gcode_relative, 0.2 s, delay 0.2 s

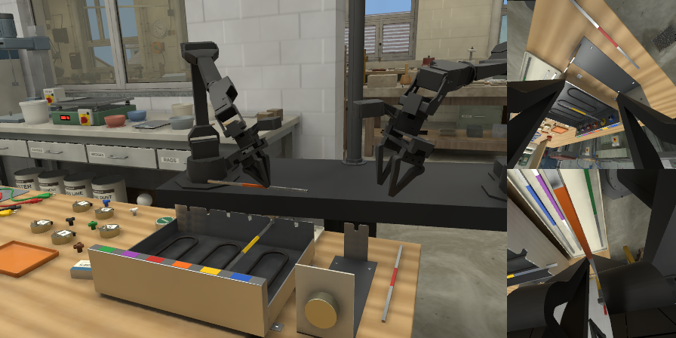R 334 -183 929, 8 51 -86, -99 16 0, 5. L 488 92 990, 11 -35 -93, 96 28 1, 66. Camera 1230 69 1239, -91 -29 -28, -29 96 -5

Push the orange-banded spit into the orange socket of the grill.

T1 G91 G1 X0.9 Y-0.4 Z0.2 A-0.2 B0.2 C-0.6 S0.8
